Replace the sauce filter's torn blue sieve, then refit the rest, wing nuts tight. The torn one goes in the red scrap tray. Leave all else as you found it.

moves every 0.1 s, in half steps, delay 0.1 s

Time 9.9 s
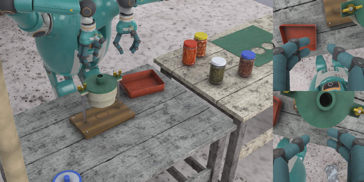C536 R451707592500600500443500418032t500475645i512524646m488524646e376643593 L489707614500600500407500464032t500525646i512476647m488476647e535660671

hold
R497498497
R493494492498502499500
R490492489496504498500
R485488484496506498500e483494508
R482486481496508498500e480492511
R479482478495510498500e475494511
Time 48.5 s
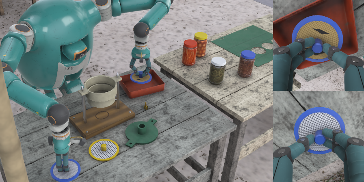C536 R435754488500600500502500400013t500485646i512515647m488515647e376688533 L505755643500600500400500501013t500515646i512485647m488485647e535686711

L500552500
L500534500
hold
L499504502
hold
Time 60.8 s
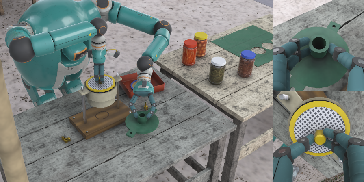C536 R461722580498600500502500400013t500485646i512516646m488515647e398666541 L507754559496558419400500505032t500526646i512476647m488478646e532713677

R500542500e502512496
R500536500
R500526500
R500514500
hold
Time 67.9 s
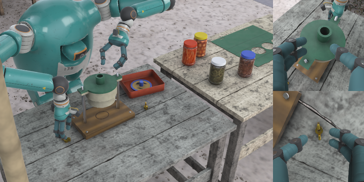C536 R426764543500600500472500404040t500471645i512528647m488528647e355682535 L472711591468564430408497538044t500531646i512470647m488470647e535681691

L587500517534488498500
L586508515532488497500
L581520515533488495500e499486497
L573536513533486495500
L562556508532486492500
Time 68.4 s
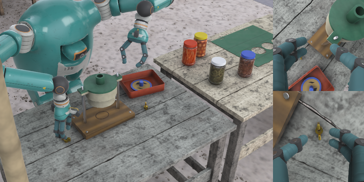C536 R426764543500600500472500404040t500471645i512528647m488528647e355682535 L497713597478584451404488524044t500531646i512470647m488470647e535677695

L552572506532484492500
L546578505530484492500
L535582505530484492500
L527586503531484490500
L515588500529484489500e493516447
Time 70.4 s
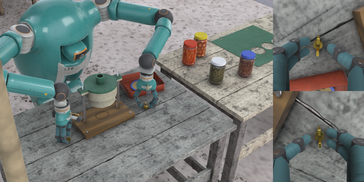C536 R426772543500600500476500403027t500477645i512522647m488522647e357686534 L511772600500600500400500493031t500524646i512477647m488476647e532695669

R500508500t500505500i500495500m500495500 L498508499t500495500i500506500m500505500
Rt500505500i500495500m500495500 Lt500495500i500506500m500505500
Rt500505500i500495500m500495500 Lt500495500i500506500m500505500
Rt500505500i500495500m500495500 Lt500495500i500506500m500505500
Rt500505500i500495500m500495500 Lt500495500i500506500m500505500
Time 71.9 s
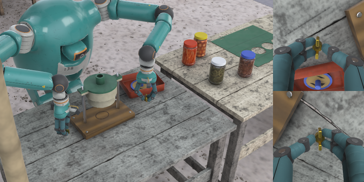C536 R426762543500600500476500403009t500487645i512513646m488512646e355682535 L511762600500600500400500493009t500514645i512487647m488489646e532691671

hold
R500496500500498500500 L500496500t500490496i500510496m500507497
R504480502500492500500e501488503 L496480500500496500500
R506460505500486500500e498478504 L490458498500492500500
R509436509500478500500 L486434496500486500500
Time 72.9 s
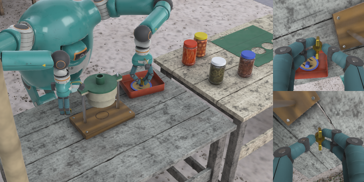C536 R429735546500600500508500400009t500487645i512513647m488512646e355674537 L505735599500600500404500473009t500514645i512487647m488489646e530678670

R517406516500466500500 L476406496502478501500
R521414521500466500500e531470503 L469414495502478501500
R531434529500466500500 L456434491500480500500
R541456540499468502500 L442456487500480500500
R547482546501472503500 L436482486500482500500
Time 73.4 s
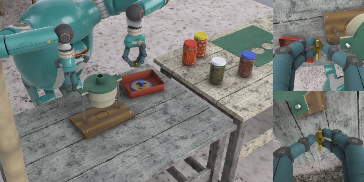C536 R435713553501600500540500408009t500487645i512513647m488512646e361666538 L496713597500600500411500454009t500514645i512487647m488489646e525666666

R547498546500478500500 L438498487500486500500
R538504537501484498500 L448504490500490500500
R529504528501488498500 L460502491500492500500
R515502516500492500500 L478502495e489488491
Le496490500
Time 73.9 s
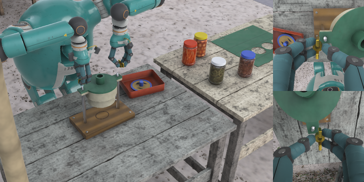C536 R445712563500600500555500417009t500487645i512513647m488512646e376665537 L482712594500600500417500445009t500514645i512487647m488489646e520663658

hold
hold
hold
R493514510500500496500 L489514495499500497500
R487526518497500492500 L481526489497500497500
R486528516496500494500 L481530489497500497500
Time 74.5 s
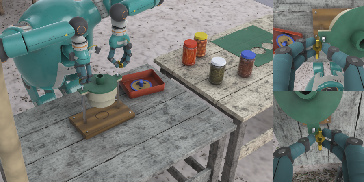C536 R445712563500600500556500417009t500487645i512513647m488512646e376666537 L482712593500600500417500444009t500514645i512487647m488489646e519662657

R491524509497500497500e489502500 L489524495
R498522505e492502499 L496522498
R499518502e496504498 L500520500
R500518500e501506498 L500518500
R500518500500506500500 L500516500500508500500
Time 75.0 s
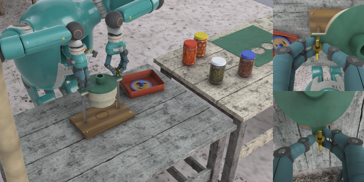C536 R443720567504600497556495417009t500487645i512513647m488512646e373667537 L478720592502600498417501444009t500514645i512487647m488489646e518664654

R500510500500542500500 L500510500500542500500
R502502501500574500500 L499502502500572500500
R502502501500558500500 L499502502500556500500
L500502500500522500500t500492497m500504499
Lt500491496i500510496m500505498
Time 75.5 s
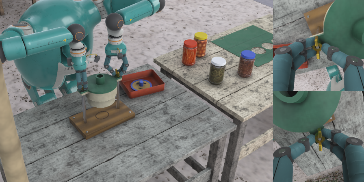C536 R443722567503600496522496403008t500486645i512512646m488512646e374667537 L478722592502600498403501478008t500514645i512487647m488490646e520668654

hold
Rt500507498i500493497m500494498 Lt500493497i500508497m500504498
R500500500t500502499i500498499m500498499 L500500500t500498499i500503499m500501499
R500498500t500499500i500501500m500501500 L500498500t500501500i500499500m500499500
R501494498505500504500t500498500i500502500m500502500 L503492499504500502500t500502500i500498500m500498500
R506490496508500506500t500497500i500503500m500503500 L506488501505500504500t500503500i500497500m500497500
R521492492505496504500t500496500i500504500m500504500 L510492516t500504500i500496500m500496500
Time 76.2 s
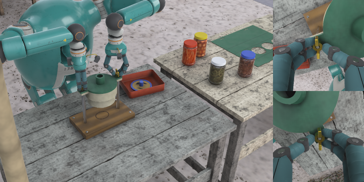C536 R443721566502600498521497402012t500484645i512514647m488513646e374667537 L479721592501600499402501479012t500516645i512486647m488488646e520668654

R534496487502492501500t500491500i500509500m500510500 L516498533t500509500i500491500m500489501
R536500479500492500500t500490500 L522500534t500509500
R527500470500492500500t500494500e519500502 L531500525t500507500
R512502464500492500500t500499500 L537502510t500503499
R498502460500492500500 L540502498
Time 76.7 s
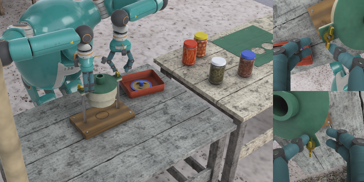C536 R450720563500600500526500403032t500473646i512522647m488522646e380668537 L482720598500600499402500479032t500527646i512478647m488478647e524668661

R485502465500492500500t500504499 L535500481t500498499m500499500
R473500472498492499500 L527500468
R464500488498492499500t500504499 L511500461t500496500
R460500502500492500500t500503500 L497500459t500496500
R466502517502492501500 L481500465t500497500
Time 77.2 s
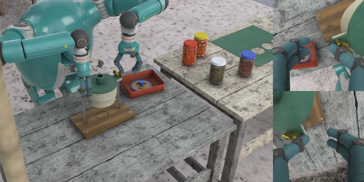C536 R446720555501600500533500406031t500476645i512524647m488524646e374669536 L491720593500600500402500480035t500528645i512476647m488476647e524669660

R473502530500492500500 L468502474e479494469
R487502538500492500500t500497501 L462500487e483492475
R503500543500492500500t500496501 L460500502t500502501e488492483
R520500538500490500500t500495501 L465502519t500503501e495492498
R533500528500492500500 L473502532
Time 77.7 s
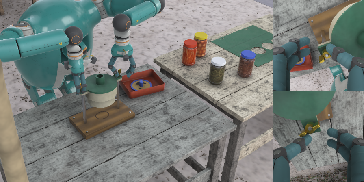C536 R441721562500600500540500408029t500478645i512524647m488524646e371668536 L484720588500600500402500479030t500523645i512476647m488476647e519668653

R539500515500492500500t500496500 L489502539t500503501
R541498501500492500500t500498500 L502498538
R538500484500492500500e531498503 L517500534
R530502472500492500500 L530500527
R515500463500492500500t500503500 L537500515
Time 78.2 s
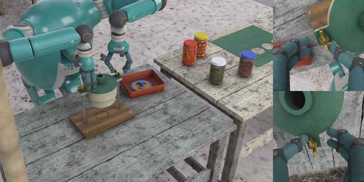C536 R450720565500600500548500412035t500471646i512524647m488524646e381668537 L481721597500600499402500479035t500528646i512476647m488476647e522667659

R500502461500492500500t500504500 L539500500t500498500
R485502465500494500500 L536500483t500497499
R473500472500492500500t500505499 L529500469t500496499
R465500484498492499500t500504499 L513502462
R461502500500492500500 L498502460t500496499
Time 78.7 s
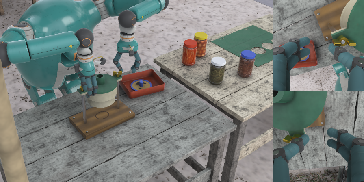C536 R450720556500600500554500416032t500475646i512524647m488524646e378669536 L491721596500600500402500480034t500527646i512476647m488476647e524669662

R464502517500492500500 L483500464
R472502529500492500500 L471500472
R485500537500492500500t500497501 L464500484t500502500
R499500541500492500500t500496501 L461500500
R518500539500490500500t500495501 L462500516t500504501
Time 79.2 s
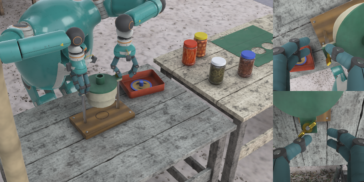C536 R442721560500600500560500420028t500479645i512524647m488524646e371669536 L486721588500600500402500480029t500522644i512476647m488476647e520669654

R530500531500492500500 L470502528t500504501
R538500517500492500500t500497500e542494504 L486502535t500504501
R540500503500492500500 L502500540t500504501
R539500487500492500500 L516500538e516492532
R531500475500492500500 L528502530
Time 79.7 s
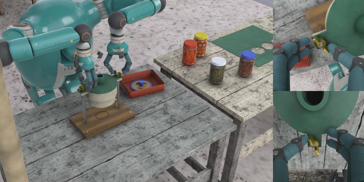C536 R448721567500600500566500425034t500472646i512524647m488524646e381668537 L480721593500600499402500479033t500526645i512476647m488476647e521669657

R517500466500492500500t500503500 L535500514t500498500
R505502460500492500500t500504500 L539500500
R488500464500494500500 L537500486t500496499
R474500471500492500500t500505499 L531502475t500495499
R466502483500492500500 L516500464t500495499
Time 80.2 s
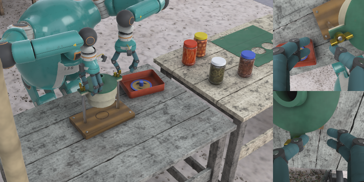C536 R453721559500600500571500430033t500473646i512524647m488524646e382670536 L489721598500600500402500480036t500529646i512476647m488476647e525669663

R460502497500492500500 L501500459t500496499
R461502513500492500500 L484500462
R470502528500490500500t500498501 L472500470
R484500536500490500500t500497501 L464500482t500501500
R497500540500492500500t500496501 L462500496t500502501
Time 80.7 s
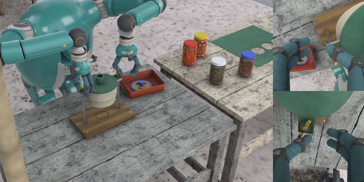C536 R444721559500600500577500436028t500479645i512524647m488524646e373670536 L488721588500600500402500480029t500522645i512476647m488476647e521670655

R513500539500494500500t500495501 L463500514t500503501
R526500534500492500500 L468502527500500500500t500505502
R536500523500492500500t500495501 L481502537t500507502
R540498509501494498500 L494500537t500507502
R520492505501496498500t500504499e519504502 L497494521t500506501e504488511
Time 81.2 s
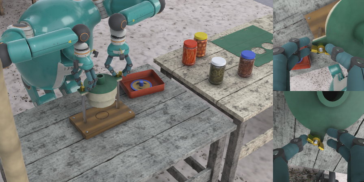C536 R447721567499600500581500442037t500469647i512524647m488524646e380670536 L480721591500600499402500479030t500523645i512476647m488476647e520669654

R493484501t500507498e488486503 L495488502t500503500
R472472494t500508498 L494476493
R465468486498494499500t500508498 L495468491500508500500t500498499
R476480485500458500500t500507499 L498480495502540501500t500496499
R493494492502420501500t500501500 L501496498502576501500
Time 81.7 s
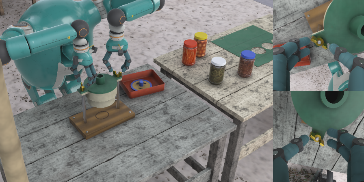C536 R445716567500600500584500445032t500474645i512524647m488524646e377667537 L479716592500600499402500481036t500529646i512476647m488476647e519666655

R501500498500404500500 L502502501500592500500
R500498500500402500500t500498501 L502500501500594500500e502510496
R499500502499400502500 L500498500500594500500
R500500500500398500500e503510497 L498500499500596500500
R500502500500398500500 L500502500500596500500
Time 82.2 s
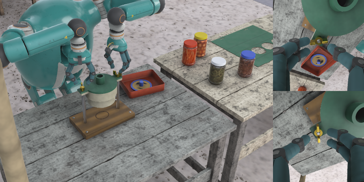C536 R444715566500600500596500526031t500475645i512524647m488524646e377670536 L479715592500600500418500558033t500526645i512476647m488476647e520669653

R500500500500400500500 L500500500500596500500
R500500500500400500500e507510499 L500500500500596500500
R501500498500400500500 L500500500500596500500e500510496
R500500500499398502500 L500500500500596500500e500500500
R500500500499398502500 L500500500500594500500e498486504
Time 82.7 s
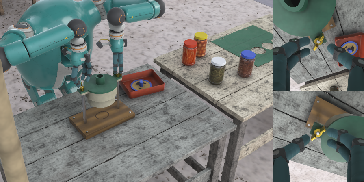C536 R444716566501600500544500590032t500475646i512524647m488524646e377674535 L479716592500600500485500599033t500526645i512476647m488476647e520674652

R500500500502398501500 L500502500500596500500
R500500500502400501500 L500502500500590500500
R500500500500400500500 L500518500500556500500
R500502500500408500500e497492501 L500530500
R500516500500442500500 L500528500
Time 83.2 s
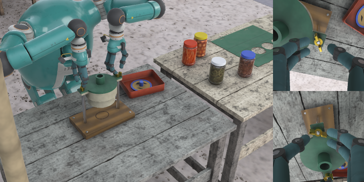C536 R444715566500600500445500583032t500475646i512524647m488524646e379678534 L479717592500600500566500575033t500526645i512476647m488476647e520675652

R500528500500478500500 L500520500
R500532500 L500512500
R500522500
R500512500
hold
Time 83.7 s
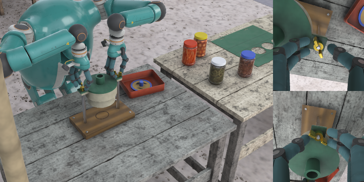C536 R444721566500600500425500566032t500475646i512524647m488524646e378679534 L479722592500600500566500575033t500526645i512476647m488476647e521677652

hold
hold
R500500500500468500500e502498501
R500500500500434500500 Le498494499
R500498500500422500500
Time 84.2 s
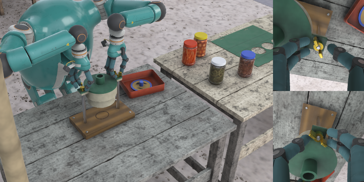C536 R444722566500600500415500553032t500475646i512524647m488524646e378679534 L479722592500600500566500575033t500526645i512476647m488476647e521677652

R500498500500424500500
R500502500500422500500
R500500500500428500500
R500500500500454500500
hold
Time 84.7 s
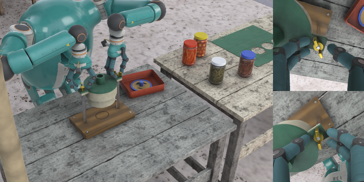C536 R444722566500600500400500492032t500475646i512524647m488524646e379681533 L479722592500600500566500575033t500526645i512476647m488476647e521677652

hold
hold
Rt500505500i500495500m500495500 Lt500495500i500506500m500505500
hold
Rt500505500i500495500 Lt500495500i500506500m500505500
Rt500505500i500495500m500495500 Lt500495500i500506500m500506500
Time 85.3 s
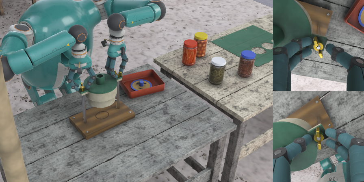C536 R444722566500600500401500485024t500479646i512520647m488520646e379682533 L479722592500600500566500575025t500522645i512481647m488480647e521677652

Rt500505500i500495500m500495500 Lt500495500i500506500m500505500
Rt500505500i500495500m500495500 Lt500495500i500506500m500506500
Rt500505500i500495500m500495500 Lt500495500i500502499m500506500
Rt500500499i500495500m500495500 Lt500498500i500501499m500506500
Ri500495500m500495500 Lt500501500m500506500
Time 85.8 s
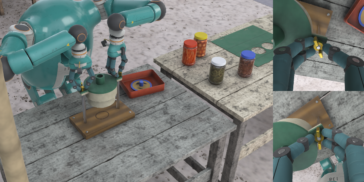C536 R444722566500600500401500485013t500484646i512514647m488514647e379682533 L479722592500600500566501575013t500516646i512485648m488487647e521677652

Ri500500499m500495500 Lm500506499
Rt500502499i500498499m500500499 Lt500488495i500510496m500508496
Rt500514495i500490496m500492496 Lt500476489i500518493m500515492
Rt500523490i500483493m500486493 Lt500476489i500518493m500515492
Rt500522490i500483493m500484493 Lt500477488i500519492m500516492
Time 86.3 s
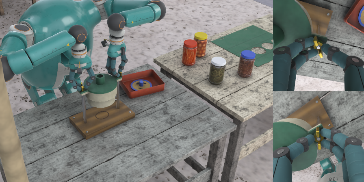C536 R444722566500600500401500485009t500485645i512511646m488511646e379682533 L479722592500600500566500575007t500513645i512486647m488492646e521677652

R500500500500520500500i500483492 L497504501502524501500t500483491i500521490
R499500502500560500500t500521489i500483492m500484492e493484501 L499504502502566501500t500483490i500520491m500515492
R499500502500588500500t500523488i500482491m500482491 L499504502500594500500t500482490m500516492
R499500502500596500500t500525486i500482491m500478489 L499504502500604500500i500521490
R500500504500600500500t500527484i500482491m500473486 L499504502502608501500t500481489i500522489m500517491e498508495
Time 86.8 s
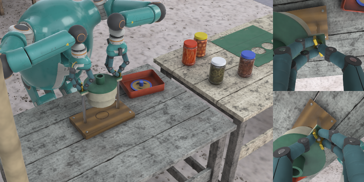C536 R444722566500600499403500522007t500486644i512508645m488513647e378679534 L479721591500600499590500544001t500508642i512486647m488494645e521678652

R501504507502600501500t500523487i500490495m500469483 L499504502502608501500t500480488i500524488e497486501
R502504505503600499500i500491496m500468482 L498506504503608499500
R502504505501602498500m500467482 L498506504503610499500t500479487i500530486m500518490e499504497
R504504506500598500500i500493497m500470485 L498506504503606499500t500477486i500530486m500517490
R504504506501598498500 L500506504503604499500
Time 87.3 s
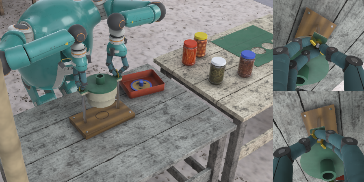C536 R443721566500600499465501594003t500489643i512501642m488517648e377677534 L479721591500600499584500446006t500510643i512480648m488496645e521678652

R505504504501588498500e497488503 L500504504503594499500m500515491e499504497
R505504504501578498500i500496498 L499504506503582497500t500473485i500540482m500513493e497484501
R505504504501558498500 L499504506502560496500
R505504502501532498500i500497499m500467484 L501504507502536495500
R505504502501516498500
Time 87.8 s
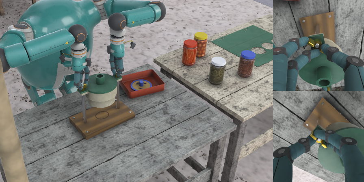C536 R443721566499600500523500597005t500488643i512500642m488519648e377674535 L479721591498600499539500408010t500513644i512475649m488497645e521678652

Lt500472484i500541481m500511493
Ri500498499m500466483
Rt500513494i500499500m500482493 Lt500485493i500522493m500506497
R505502502t500501500i500499500m500499500 L502502505t500500501i500501500m500500501
R505500502t500499500i500502500m500501500 Lt500501500i500499500m500498500
Rt500498500i500503500m500502500 L502500505t500501500i500498500m500496500
